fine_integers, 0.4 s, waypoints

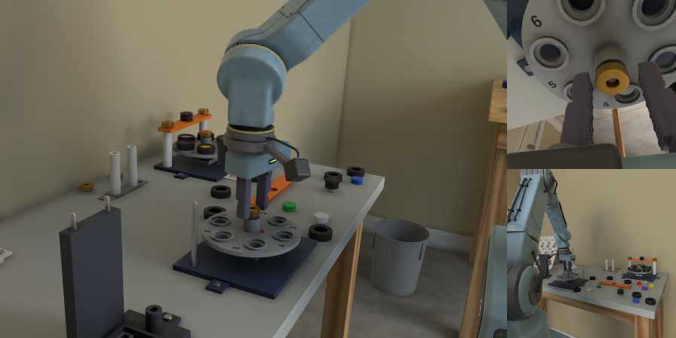R 507 261 82, 1 0 -100, -19 -98 0, 34. Base. Camera 224 867 367, 39 -86 -32, -90 -43 5
50689,26138,8162,31263,-3061,123,3373,0,0,0

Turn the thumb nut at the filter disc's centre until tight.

49440,25831,8046,29172,11532,172,3373,-13,-3,0
